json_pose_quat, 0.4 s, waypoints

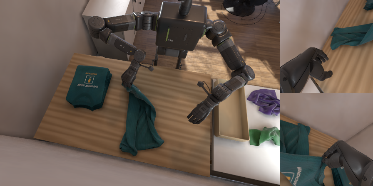R 424 -255 202, 16 -8 -98, 89 -42 18, 0, tips 15 40 125, 22 52 126, 2 47 125, -13 47 122, -28 49 110. L 546 167 222, 0 0 -100, -82 57 0, 40, tips 15 -19 125, 21 -74 125, 4 -74 125, -13 -75 121, -28 -76 110. Base. Camera 833 -89 1070, -39 -9 -92, -21 98 -1
{"right": {"position": [0.424, -0.255, 0.202], "rotation": [0.075, 0.843, 0.531, 0.048], "gripper": 0.000, "thumb": [0.015, 0.040, 0.125], "index": [0.022, 0.052, 0.126], "middle": [0.002, 0.047, 0.125], "ring": [-0.013, 0.047, 0.122], "little": [-0.028, 0.049, 0.110]}, "left": {"position": [0.546, 0.167, 0.222], "rotation": [0.002, 0.462, -0.887, 0.000], "gripper": 0.040, "thumb": [0.015, -0.019, 0.125], "index": [0.021, -0.074, 0.125], "middle": [0.004, -0.074, 0.125], "ring": [-0.013, -0.075, 0.121], "little": [-0.028, -0.076, 0.110]}, "base": [0.000, 0.000, 0.000]}

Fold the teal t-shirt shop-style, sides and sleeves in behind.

{"right": {"position": [0.424, -0.254, 0.203], "rotation": [0.075, 0.843, 0.531, 0.047], "thumb": [0.020, 0.077, 0.105], "index": [0.018, 0.027, 0.114], "middle": [0.005, 0.038, 0.119], "ring": [-0.013, 0.048, 0.122], "little": [-0.028, 0.049, 0.109]}, "left": {"position": [0.546, 0.167, 0.223], "rotation": [0.003, 0.462, -0.887, 0.000]}}
